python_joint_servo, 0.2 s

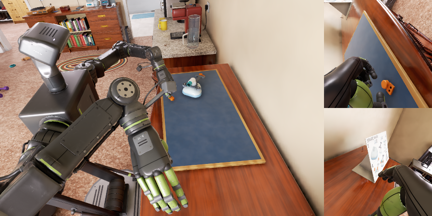R joints 149 59 -119 117 -107 115 -58, 423 -389 1218, 35 -14 -93, 14 -97 20, 96, tips 15 -12 123, 21 106 124, 4 106 125, -13 107 122, -28 104 102. L joints 82 67 -73 118 97 -62 -46, 446 214 1011, 37 10 -92, -6 99 9, 18, tips 17 -24 106, 17 -70 108, 6 -44 75, -10 -40 66, -21 -39 59. Torso joints 410. Base. Camera 422 -602 1619, -2 75 -66, 100 -4 -9
right.servo_j([2.602, 1.035, -2.072, 2.038, -1.860, 2.014, -1.006])
right.gripper.move(0.096)
right.move_thumb(0.015, -0.012, 0.123)
right.move_index(0.021, 0.106, 0.124)
right.move_middle(0.004, 0.106, 0.125)
right.move_ring(-0.013, 0.107, 0.122)
right.move_little(-0.028, 0.104, 0.102)
left.servo_j([1.437, 1.177, -1.277, 2.051, 1.689, -1.088, -0.798])
left.gripper.move(0.018)
left.move_thumb(0.017, -0.024, 0.106)
left.move_index(0.017, -0.070, 0.108)
left.move_middle(0.006, -0.044, 0.075)
left.move_ring(-0.010, -0.040, 0.066)
left.move_little(-0.021, -0.039, 0.059)
torso.move(0.410)
base.move(0.000, 0.000, 0.000)

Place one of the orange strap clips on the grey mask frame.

right.servo_j([2.602, 1.035, -2.071, 2.039, -1.859, 2.015, -1.005])
left.servo_j([1.440, 1.138, -1.283, 2.024, 1.658, -1.095, -0.769])
left.move_index(0.017, -0.070, 0.107)
left.move_middle(0.006, -0.044, 0.074)
left.move_ring(-0.010, -0.041, 0.066)
